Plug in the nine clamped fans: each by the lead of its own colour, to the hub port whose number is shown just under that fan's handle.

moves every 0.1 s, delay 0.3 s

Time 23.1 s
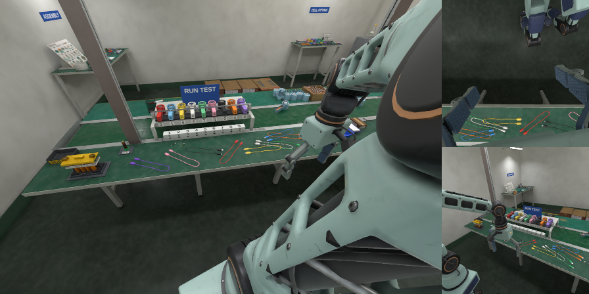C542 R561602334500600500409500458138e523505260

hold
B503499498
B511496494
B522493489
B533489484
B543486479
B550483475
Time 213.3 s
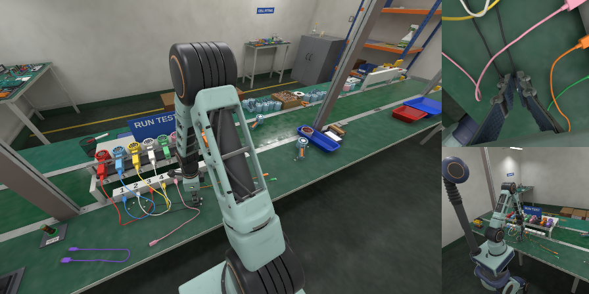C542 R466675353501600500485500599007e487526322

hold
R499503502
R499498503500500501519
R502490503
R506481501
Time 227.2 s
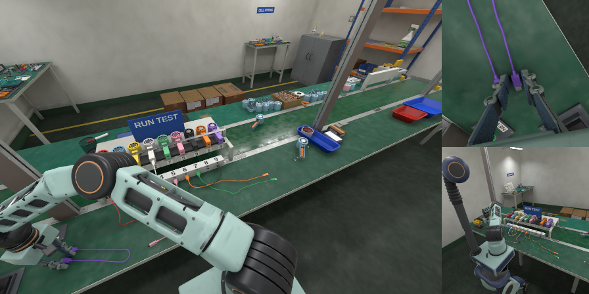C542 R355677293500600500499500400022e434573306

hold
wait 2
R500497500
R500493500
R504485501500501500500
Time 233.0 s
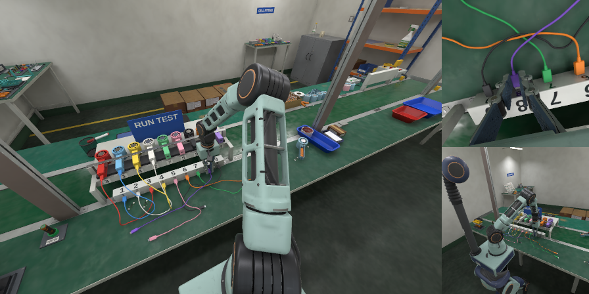C542 R480672393500600501409500459015e518541341

R494500513
R494500514
R493500516
R500501501500500500500
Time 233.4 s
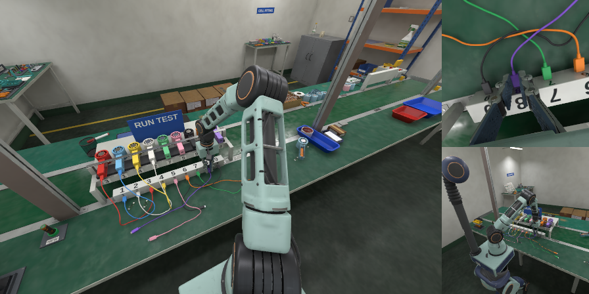C542 R480672394500600500409500459015e518543343

R500501500
hold
hold
hold
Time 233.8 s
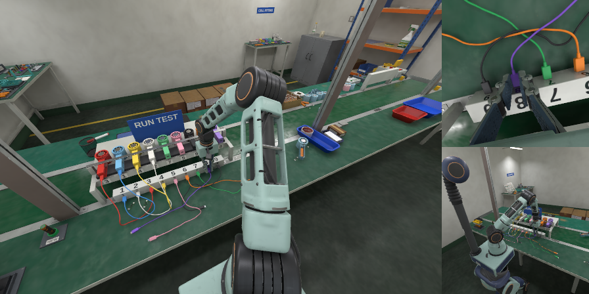C542 R480672394501600499409500459015e518543342

hold
R500501500500500500512
hold
hold
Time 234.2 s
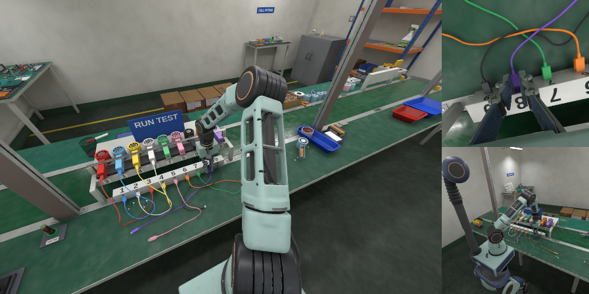C542 R480672394501600499409500459015e517543342

R500500500
R500498500
R500496499
R499490496500498500495
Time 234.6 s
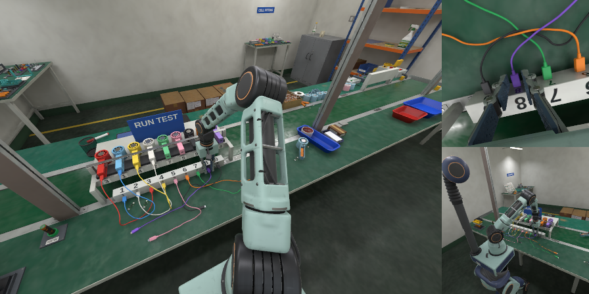C542 R480672394501600499409500459027e517543342

R495483490500495500500
R488476483500491500500
R480470476500485500500
R473466469500480500500
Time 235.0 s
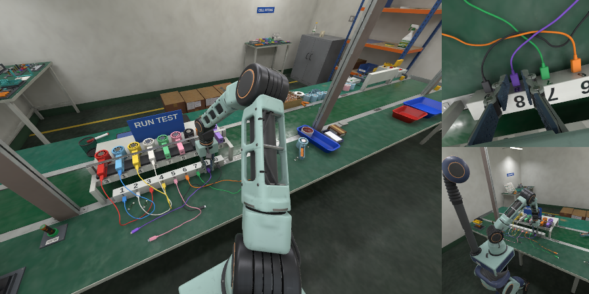C542 R479669393501600499410500457027e518541341

R468464465500477500500
R465463464500475500500e496480479
R465463464499475500500
R464467463499475500500
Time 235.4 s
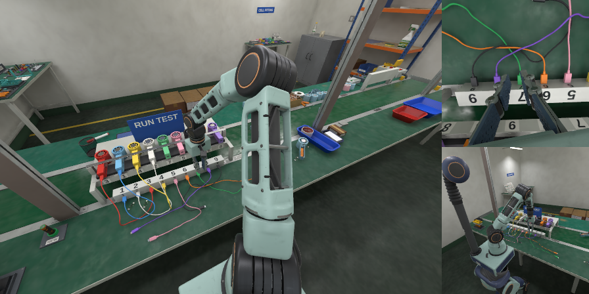C542 R470655381501600500423501436022e516532333

R462473461499474500500
R459481459499474500500
R459491458499475500500
R457498456499474501500e483503502
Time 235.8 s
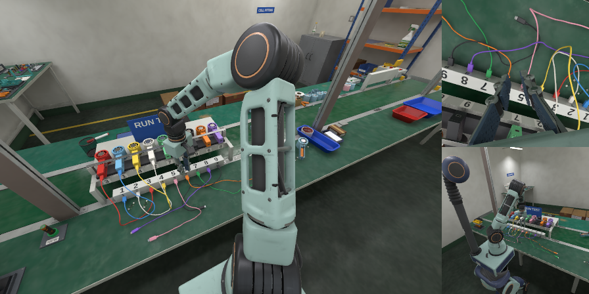C542 R454640365501600501452501412022e514523323

R456501455499474501500e480506505
R455503454500475500500e475508506
R455503454500475500500
R457506456499475501500
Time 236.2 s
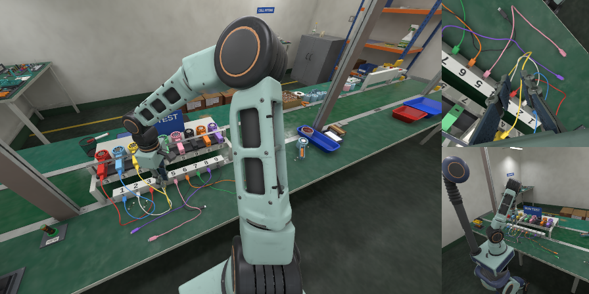C542 R436637347500600500489500401022e507521320

R459510458499474501500
R464516463500476501500
R472521471500479501500
R480523479500483501500
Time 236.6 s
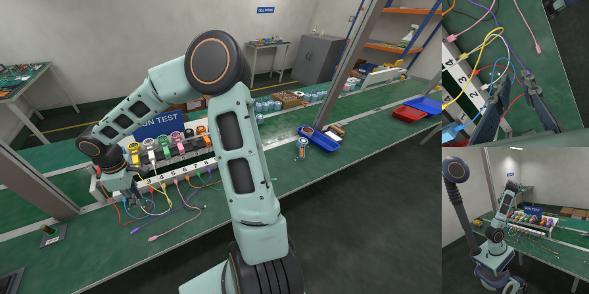C542 R416639328500600500528500404022e494525323

R488520489500488501500
R495513495500493501500e493510507
hold
R500501500499500500500
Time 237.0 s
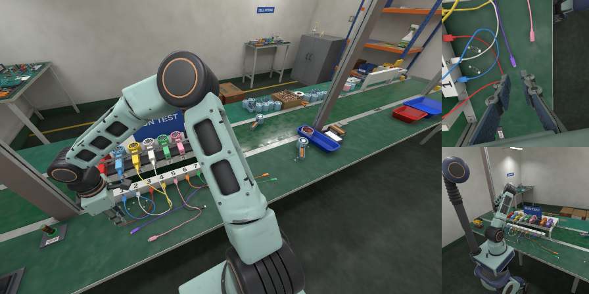C542 R405648316500600501554500416022e481533325

hold
hold
R501505501
R502511502
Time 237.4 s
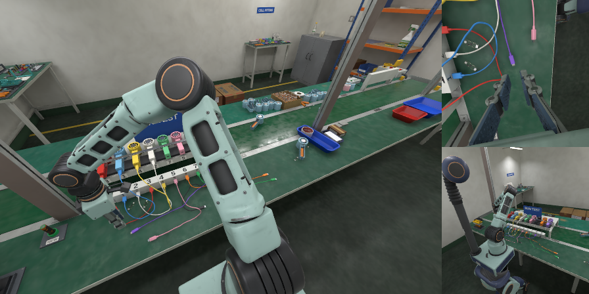C542 R404650316500600500558500418022e479536327

R503521504
R504528505
R505533506
R505533506
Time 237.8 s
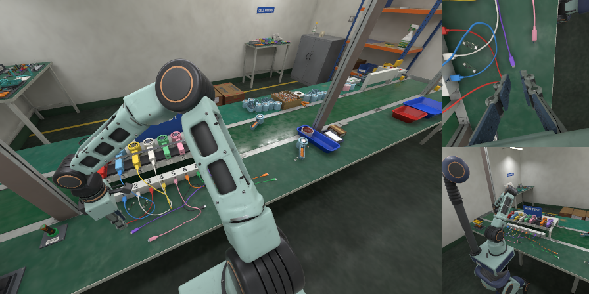C542 R405653316500600500558500418022e479537328

R505531506
R504527504
R503521502e495512506
R501515501
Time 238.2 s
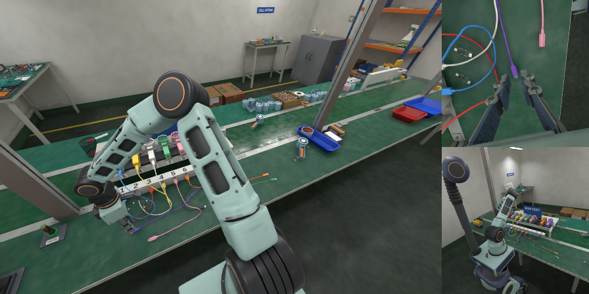C542 R407668319500600500557500418022e475542331

R501509501
R500504501
R500502500
hold
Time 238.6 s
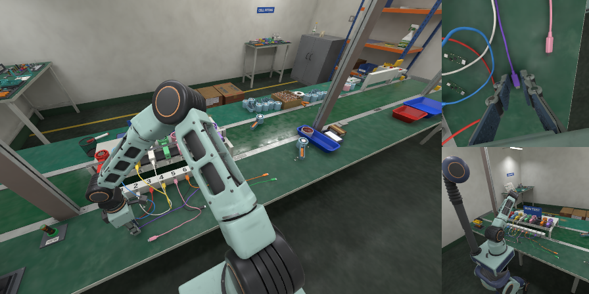C542 R408676320500600500558500418022e472548333

hold
R500500500500500500478
hold
hold
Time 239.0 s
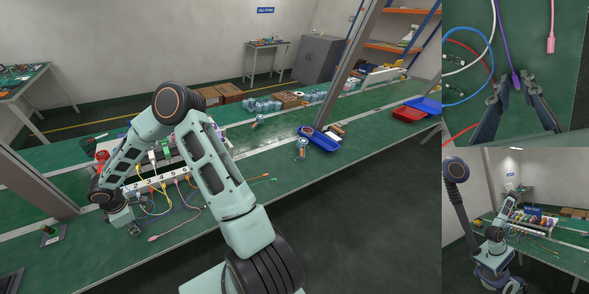C542 R408677320500600500558500418022e472548334

hold
hold
hold
hold
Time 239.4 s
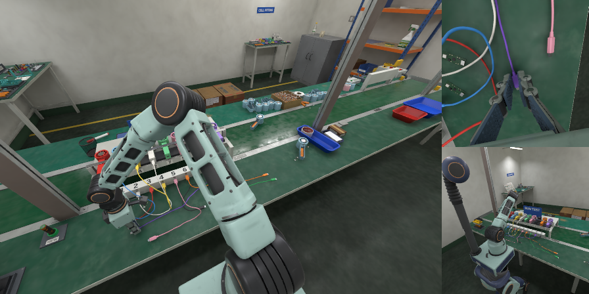C542 R408677320500600500558500418012e472548334

hold
R500496499
R500491499
R500481498500502500500
R502472496500505500500
R504460494500509500500
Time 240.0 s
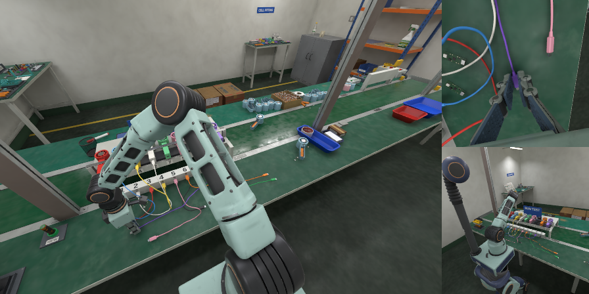C542 R408676320500600500558500418011e472548333

R507454492500513500500
R511461489500515500500e520472484
R515473487500517499500
R521490490499517499500
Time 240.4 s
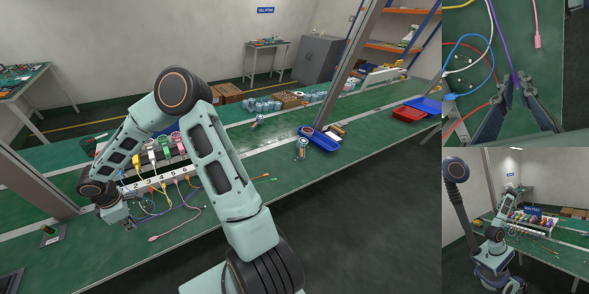C542 R409662318499600500549501413011e477540330

R527500494499518500500
R536500503499518500500
R541493511500517500500
R546485516500517500500
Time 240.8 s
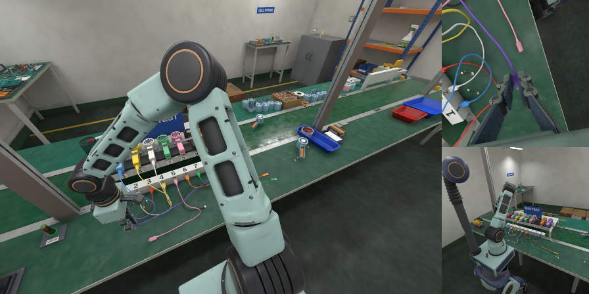C542 R417653313499600500526501403011e484529323

R549479520500517500500
R549477524499517499500e543479472
R547479528499518499500e537484473
R542485534500517499500e527489479
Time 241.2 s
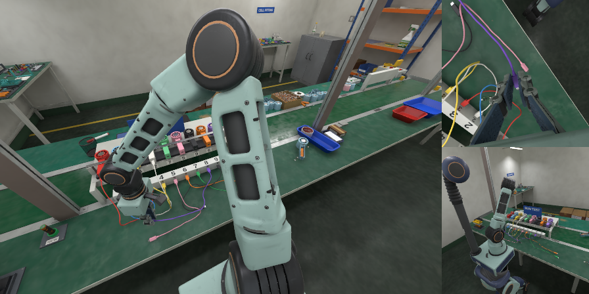C542 R435648318498600501500501400011e497519315

R540490540500517499500
R536494546500517500500
R534497550500518500500
R533498550501518499500
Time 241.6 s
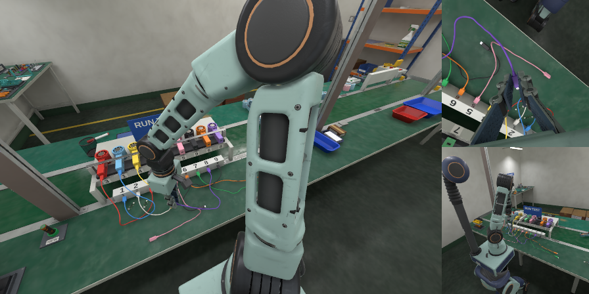C542 R455640331498600501474500404011e513511303

R534498551501517499500
R533498551501517500500e515510516
R533498551501518500500e516511518
R533498551501518500500
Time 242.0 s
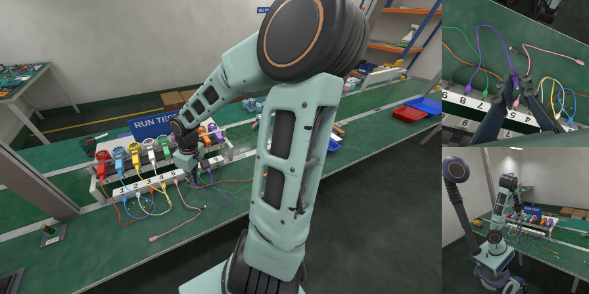C542 R470639352498600500449500414011e520512305

R533498550501517499500
R534499551501517499500
R532499550501517500500
R529500549501516500500
